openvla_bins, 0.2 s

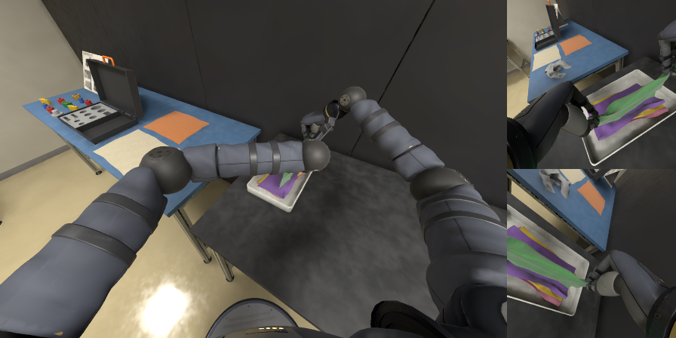R 225 -128 705, 9 61 79, -78 -44 44, 0, tips 10 41 125, 17 51 125, 6 45 63, -10 43 56, -22 42 51. L 111 -4 600, 24 44 86, 76 47 -45, 0, tips 13 -30 123, 18 -44 123, 7 -45 63, -10 -43 56, -22 -42 51. Base. Head -8 46. Camera 581, 0 -70 -72

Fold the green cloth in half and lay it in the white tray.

128 134 134 128 128 128 0 128 128 128 128 128 128 128 128 128 128 128 128 128 128 128 128 136 135 128 128 128 0 128 128 128 128 128 128 128 128 128 128 128 128 128 128 128 128 128 128 128 128
